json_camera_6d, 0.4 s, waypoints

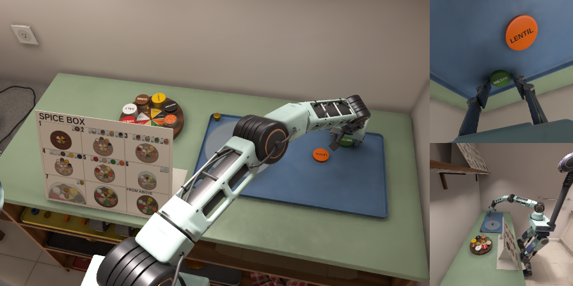R 439 -18 1269, 25 24 94, -90 -30 32, 60. Base. Camera 1043, -6 -61 -79
{"arm": {"position": [0.439, -0.018, 1.269], "rotation": [-0.360, 0.923, -0.136, -0.898, -0.303, 0.318], "gripper": 0.060}, "base": [0.000, 0.000, 0.000]}

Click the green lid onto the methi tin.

{"arm": {"position": [0.439, -0.018, 1.269], "rotation": [-0.368, 0.921, -0.131, -0.894, -0.311, 0.323], "gripper": 0.020}, "base": [0.000, 0.000, 0.000]}
